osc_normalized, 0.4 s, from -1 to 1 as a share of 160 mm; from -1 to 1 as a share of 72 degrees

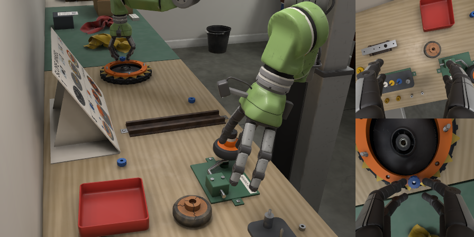R 456 -540 872, -1 0 -100, 97 -23 -1, 31, tips 18 -24 147, 18 24 146, -18 23 147, -18 -23 147. L 399 527 1030, 32 -1 -95, -26 -96 -8, 126, tips 18 74 147, 18 -74 147, -18 -74 147, -18 74 147. Base. Camera 677 1061 1438, -25 -84 -48, -96 28 1

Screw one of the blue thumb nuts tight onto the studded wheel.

[0.080, 0.016, 0.005, 0.003, -0.002, 0.608, 0.50, 0.000, 0.000, 0.000, 0.000, 0.000, 0.000, 0.000, 0.000, 0.000, 0.000, 0.000, 0.000, 0.000, 0.000, 0.000, 0.000, 0.000, 0.000, -1.00, 0.000, 0.000, 0.000, 0.000, 0.000, 0.000, 0.000, 0.000, 0.000, 0.000, 0.000, 0.000, 0.000, 0.000, 0.000]
